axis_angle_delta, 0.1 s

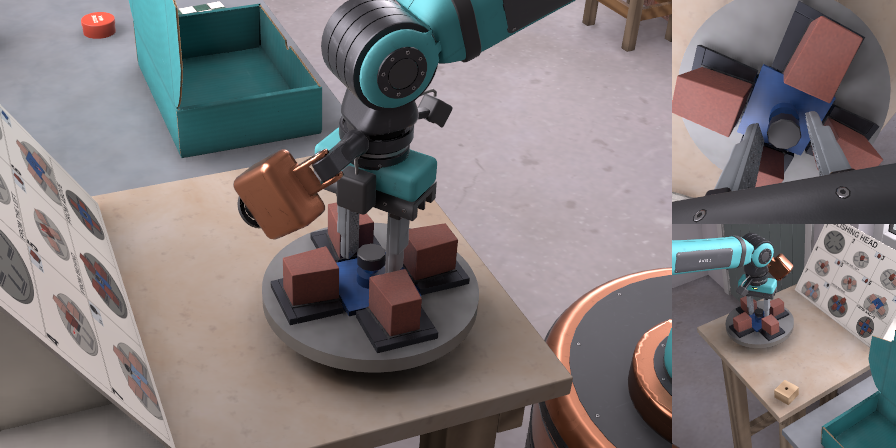R 631 -113 88, 0 0 -100, -37 93 0, 41. Camera 1159 538 725, -48 -65 -58, -81 59 1

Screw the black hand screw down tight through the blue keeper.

position: 0.1 0.0 0.0; rotation: 0.00 0.00 1.00 35.0
